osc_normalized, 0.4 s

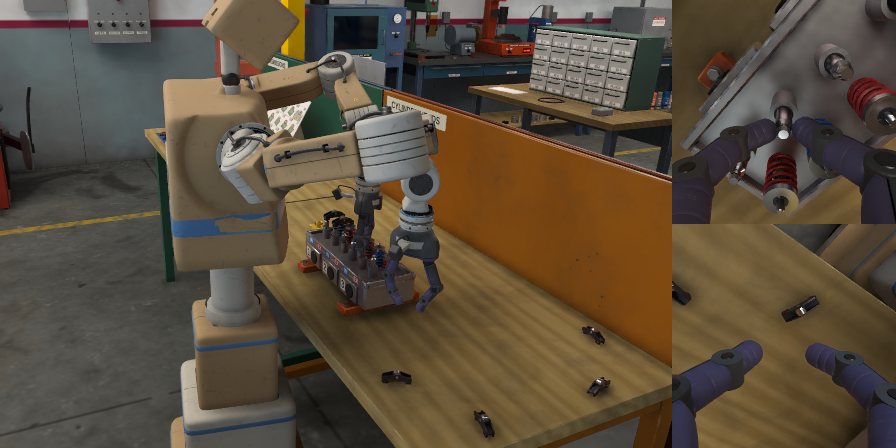R 291 -350 202, 0 0 -100, -65 76 0, 28, tips 0 -22 146, 0 22 146. L 326 33 142, -2 0 -100, 56 83 -2, 9, tips 0 13 145, 0 -12 146. Base. Camera -116 -1287 750, 25 90 -37, 97 -26 3

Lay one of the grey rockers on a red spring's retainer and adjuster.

[0.009, -0.010, -0.005, 0.001, 0.003, 0.015, 0.59, 0.000, 0.011, -0.004, 0.000, -0.017, -0.004, 0.000, 0.004, 0.027, 0.000, 0.000, 0.000, 0.74, 0.000, 0.008, 0.000, 0.000, -0.009, -0.001, 0.000, 0.000, 0.000]
